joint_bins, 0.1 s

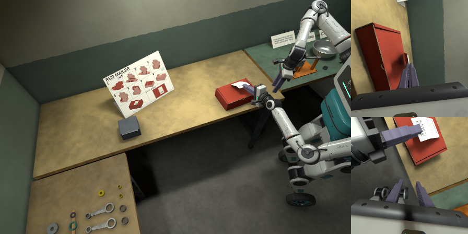R joints 126 51 -125 131 -83 71 -103, 371 -210 951, 13 -1 -99, -8 -100 0, 45. L joints 54 8 -74 85 -148 25 -67, 545 -222 939, 47 -83 -31, 15 -27 95, 0. Torso joints 354. Base. Camera 791 756 1895, 14 -58 -80, -99 -14 -7

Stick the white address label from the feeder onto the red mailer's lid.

124 123 127 109 133 128 131 90 125 129 128 127 126 125 127 0 129 128 128 128
